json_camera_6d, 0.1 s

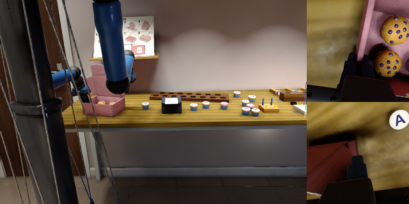R -163 -75 1373, -9 80 59, 93 29 -24, 0. L -425 8 1416, 14 80 58, 94 7 -33, 13. Base. Camera 493, -4 -95 -31
{"right": {"position": [-0.163, -0.075, 1.373], "rotation": [0.364, -0.524, 0.770, 0.926, 0.288, -0.242], "gripper": 0.000}, "left": {"position": [-0.425, 0.008, 1.416], "rotation": [0.305, -0.590, 0.748, 0.941, 0.067, -0.331], "gripper": 0.013}, "base": [0.000, 0.000, 0.000]}

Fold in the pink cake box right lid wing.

{"right": {"position": [-0.193, -0.076, 1.370], "rotation": [0.358, -0.588, 0.726, 0.933, 0.248, -0.260], "gripper": 0.000}, "left": {"position": [-0.426, 0.020, 1.418], "rotation": [0.300, -0.585, 0.753, 0.943, 0.065, -0.325], "gripper": 0.000}, "base": [0.000, 0.000, 0.000]}
